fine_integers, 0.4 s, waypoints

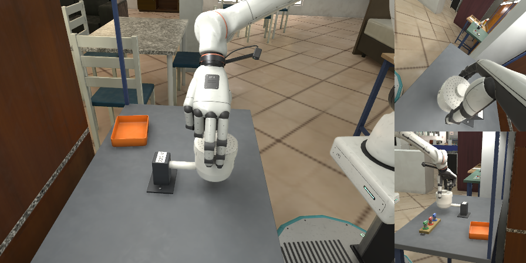R 594 8 148, -2 -1 -100, 18 98 -1, 125, tips 21 -6 177, 34 139 179, 8 140 178, -14 58 88, -31 57 80. Base. Camera 700 584 563, -8 -83 -55, -100 8 3
59387,807,14801,-2838,-31100,132,12461,2097,-642,17722,3379,13883,17903,832,14015,17800,-1415,5755,8847,-3077,5660,7973,0,0,0

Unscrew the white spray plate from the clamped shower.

59374,879,14996,-13914,-28125,57,12671,2097,-742,17622,3379,14012,17826,933,14107,17800,-1411,5770,9311,-3013,5690,8227,1,-11,0
